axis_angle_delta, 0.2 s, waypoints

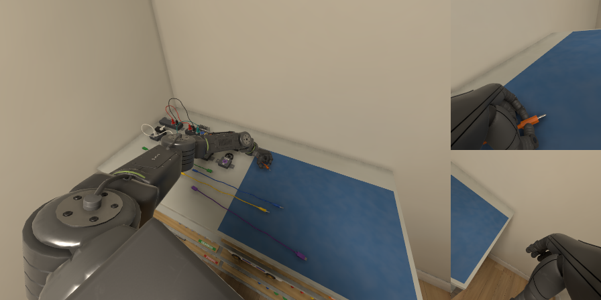R 343 -420 310, 1 0 -100, 100 1 1, 81, tips 13 -10 103, 18 89 104, 3 90 105, -11 90 102, -24 88 86. L 628 187 -2, -15 -41 -90, -94 34 0, 1, tips 15 -28 90, 16 -46 92, 5 -36 57, -8 -34 51, -18 -34 46. Base. Head 37 46. Camera 117 47 622, 56 42 -72, 60 -80 0

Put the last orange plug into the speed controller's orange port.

right position: 0.0 0.0 0.0; rotation: -0.99 0.11 0.08 0.1; thumb: 0.0 0.0 0.0; index: 0.0 0.0 0.0; ring: 0.0 0.0 0.0
left position: 0.0 0.1 1.3; gripper: 0.0; thumb: 0.0 -0.9 -0.4; index: 0.1 0.8 -0.4; middle: 0.0 -0.1 -0.1; ring: 0.0 -0.1 0.0; little: 0.0 -0.1 -0.1
base: 0.0 0.0 0.0
